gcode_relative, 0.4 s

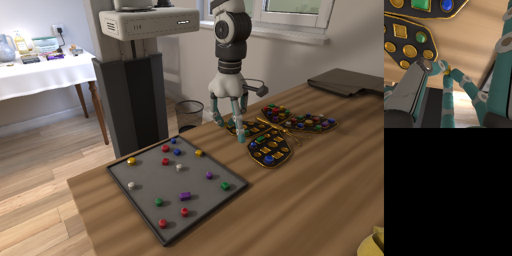R 517 33 56, 0 -1 -100, -66 -75 1, 11, tips 0 -13 147, 109 -35 133, 7 11 146, -9 12 148, -107 -35 134. Camera 931 -385 385, -70 50 -52, 59 81 -2

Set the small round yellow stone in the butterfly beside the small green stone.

G91 G1 X3.6 Y34.9 Z-14.4 A0.1 B0.0 C-0.6 S0.0
M100 (index) 1.1 -0.3 -2.2
